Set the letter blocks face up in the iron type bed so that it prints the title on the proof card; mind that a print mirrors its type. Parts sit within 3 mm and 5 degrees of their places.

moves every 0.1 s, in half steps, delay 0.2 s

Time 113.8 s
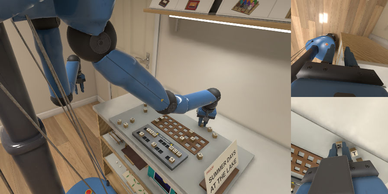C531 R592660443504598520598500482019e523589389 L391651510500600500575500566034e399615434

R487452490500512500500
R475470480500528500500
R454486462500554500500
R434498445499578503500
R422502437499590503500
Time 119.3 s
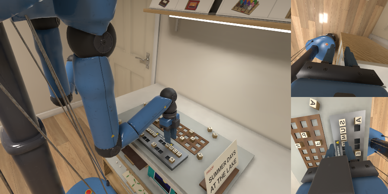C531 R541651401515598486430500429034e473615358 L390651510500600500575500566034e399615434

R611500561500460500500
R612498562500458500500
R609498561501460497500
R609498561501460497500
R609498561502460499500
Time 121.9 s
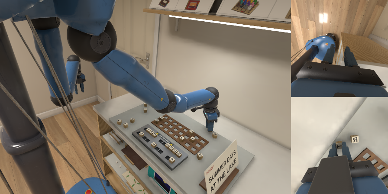C531 R601660434521598500498500400019e523589390 L391651510500600500575500566034e399615434

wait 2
R500472500
R497446499
R487452488500504500500
R471470475500510500500
R444486454498520501500
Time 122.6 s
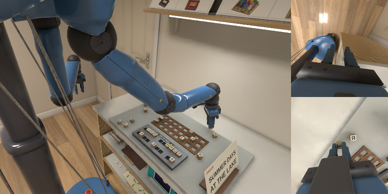C531 R600653434521598500498501400019e522590390 L391651510500600500575500566034e399615434

R420498436498530501500
R404502424500534500500
R401502422500534500500
R400502420498536501500
R400502420499536503500
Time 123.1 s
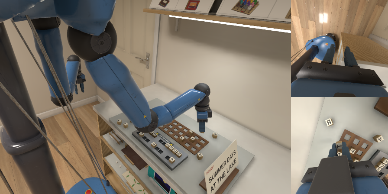C531 R581650418521598495474501403019e505605379 L391651510500600500575500566034e399615434

R401502422499536503500
R401502422498536501500
R404502424498536501500
R408502427499534503500
R420502436499530503500
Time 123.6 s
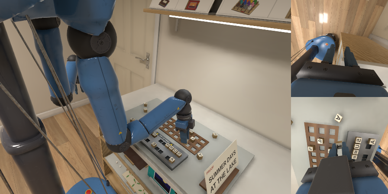C531 R553650397518598489444501417019e481614363 L391651510500600500575500566034e399615434

R433504447500524500500
R451506459500518500500
R467508472498512501500
R481506486498508501500
R491504495
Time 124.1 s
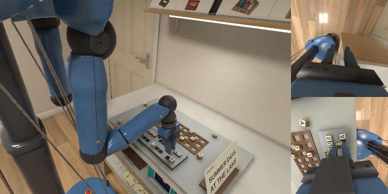C531 R535651382515598485426501433019e462615350 L390651510500600500575500566034e399615434

hold
hold
R500500500
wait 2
R500510500
R500520500
R500522500
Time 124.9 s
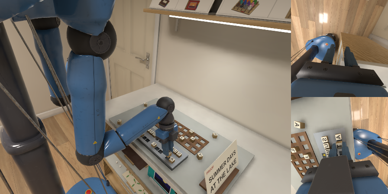C531 R533652381514598484425500434019e460614349 L390651510500600500575500566034e399615434

R500520500
R500516500
R500514500
R500508500
hold
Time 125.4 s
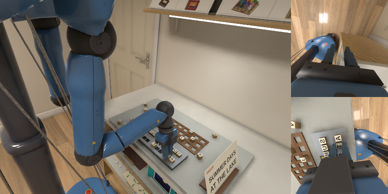C531 R533657381514598484425500434019e459614348 L390651510500600500575500566034e399615434

hold
R500500500501500502515
hold
hold
hold
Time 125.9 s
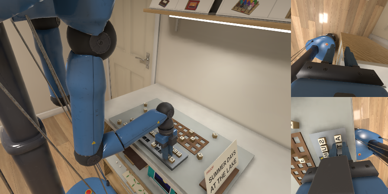C531 R533658381513598484425500434019e459614348 L390651510500600500575500566034e399615434

hold
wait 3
R500482500
R502462499
R513462501503504501500
R532472504503510503500
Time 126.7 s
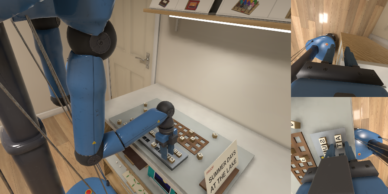C531 R533656381513598485425500434034e459614348 L391651510500600500575500566034e399615434

R561484507507522506500
R589496511510530509500
R602500512512534508500
R605500513514536507500
R598504512515534505500
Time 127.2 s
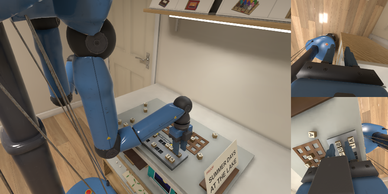C531 R549651383506599489414500449034e473615357 L390651510500600500575500566034e399615434

R586506510512530504500
R559512508509520501500
R532518504506510500500
R513514501502504499500
hold
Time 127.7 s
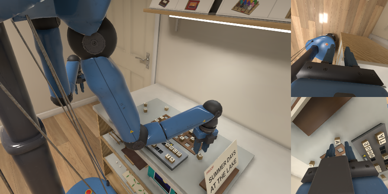C531 R571653386500600500404500474034e496611363 L391651510500600500575500566034e399615434

R498500501
hold
hold
hold
R500512500
R498524501500498500500
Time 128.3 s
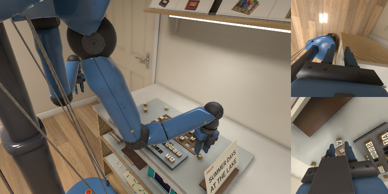C531 R572654386500600500403500475034e497611363 L390651510500600500575500566034e399615434

R498528501
R500526500
R500516500
hold
hold
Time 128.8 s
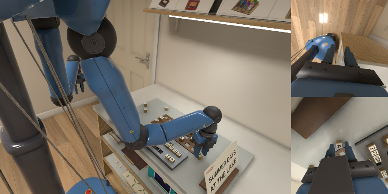C531 R572660386500600500403500474034e496611363 L390651510500600500575500566034e399615434

R500498500500500500466
hold
hold
hold
hold
hold
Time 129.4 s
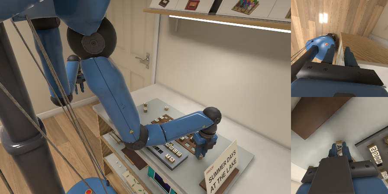C531 R572661386500600500403500474019e496611363 L390651510500600500575500566034e399615434

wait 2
R500472500
R500446500500498500500
R493452503500488500500
R481470508500472500500
R466484512500448500500
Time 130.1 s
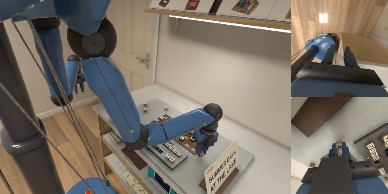C531 R572655386500600500404500473019e497611363 L391651510500600500575500566034e399615434

R453494517500426500500
R444500521500414500500
R442500522501410502500
R442500522501408502500
R444500523500408500500
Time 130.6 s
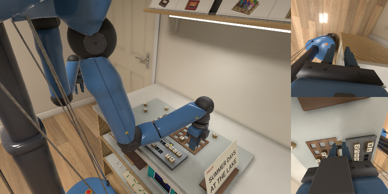C531 R562651390501600500432500426019e489613362 L391651510500600500575500566034e399615434

R442502522500410500500
R442500522500410500500
R442500522500408500500
R444500521500408500500
R444500521500408500500
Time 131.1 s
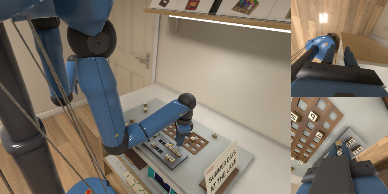C531 R546651396501600500514500401019e478615360 L391651510500600500575500566034e399615434

R442500522501410502500
R443500523501410502500
R444500523500408500500
R442500522500408500500
R442500522500410500500
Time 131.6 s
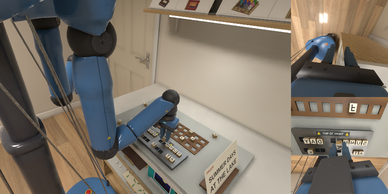C531 R530651402500600500585500448019e470615355 L390651510500600500575500566034e399615434

R446500520500412500500
R447500519501416502500
R455502516501428502500
R463504515500440500500
R472504511500456500500
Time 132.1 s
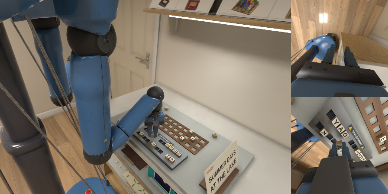C531 R514651408500600500595500531019e465615349 L390651510500600500575500566034e399615434

R481504506500470500500
R488504503501482502500
R494502502
R498500501500498500500
R500500500
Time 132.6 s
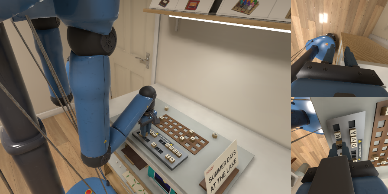C531 R507652411500600500576500565019e464615347 L390651510500600500575500566034e399615434

hold
hold
hold
R503510501500502500500
R503522501
R500522500
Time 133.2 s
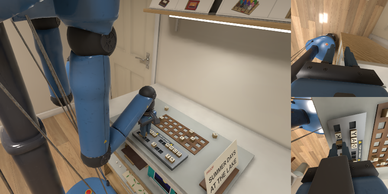C531 R507652411500600500575500566019e464615347 L390651510500600500575500566034e399615434

R500518500
R500518500
R500516500
R502514499
R500504500
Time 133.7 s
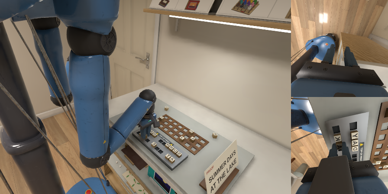C531 R507657411500600500576500565019e464615346 L390651510500600500575500566034e399615434

R500500500
hold
R500500500502500499515
hold
hold
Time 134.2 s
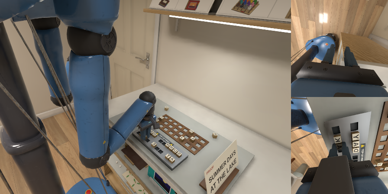C531 R507659411500600500576500565019e464615346 L390651510500600500575500566034e399615434

hold
hold
hold
R500480500
R498462501500502500500
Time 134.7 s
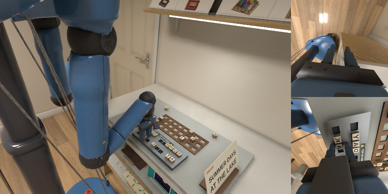C531 R507659411500600501576500565034e463615345 L391651510500600500575500566034e399615434

R489462509500508500500
R476470521498516501500
R455484538498532501500
R436494554500544500500
R424500563501550502500
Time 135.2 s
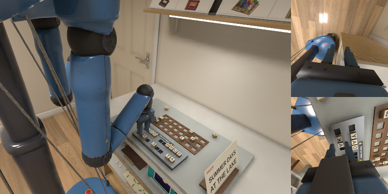C531 R503651414500600500582500557034e465615347 L391651510500600500575500566034e399615434

R419500567501554502500
R419500567501556502500
R421500567501556502500
R426504562501552502500
R436508556501544502500
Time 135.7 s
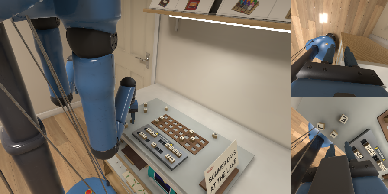C531 R482651432501600500599499511034e470615355 L390651510500600500575500566034e399615434

R456516540501530502500
R472520522501518502500
R489512509
R497504503501502502500
R500500500
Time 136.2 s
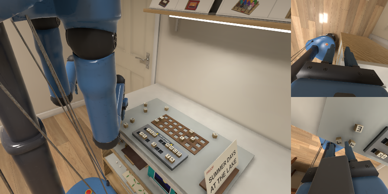C531 R469654443500600500598500480034e470615366 L390651510500600500575500566034e399615434

hold
R500502500
R500512500
R502524499
R502528499502500499500
